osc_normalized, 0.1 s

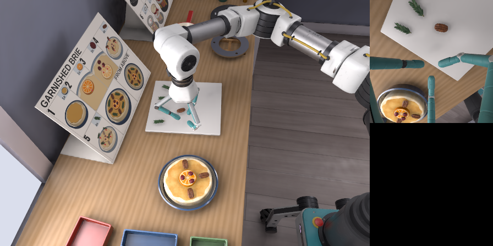R 625 -223 47, 0 0 -100, -100 -8 0, 32, tips 0 -22 167, 20 11 167, -20 12 167. Camera 548 341 841, 8 -58 -81, -100 -8 -5

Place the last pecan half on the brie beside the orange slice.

[0.034, -0.095, -0.041, 0.003, -0.002, 0.107, 0.63, 0.000, 0.000, 0.000, 0.000, 0.000, 0.000, 0.000, 0.000, 0.000]
